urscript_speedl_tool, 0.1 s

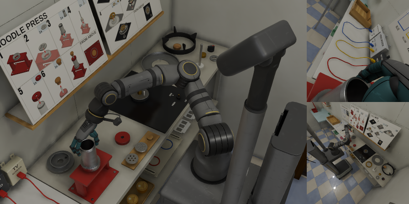R -232 979 805, 1 100 0, -79 0 -61, 59, tips 13 3 105, 18 75 105, 3 75 105. Base. Camera 1186, 0 69 73, 100 0 0

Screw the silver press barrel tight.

speedl(in_tool([0.000, 0.000, 0.000, 0.00, -0.04, -1.81]), a=5)
rq_move(67)
set_thumb([0.000, 0.000, 0.000])
set_index([0.000, 0.000, 0.000])
set_middle([0.000, 0.000, 0.000])
set_base([0.000, 0.000, 0.00])
